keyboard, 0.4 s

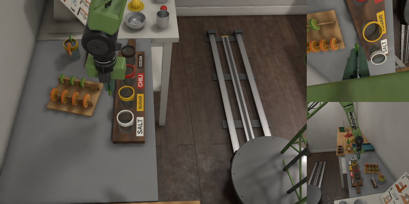R -133 760 563, -1 100 0, 100 1 -8, 5. Base. Camera 881, 1 83 56, 100 -1 0

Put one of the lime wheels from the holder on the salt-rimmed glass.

> d45 f9 s48 q5 x5
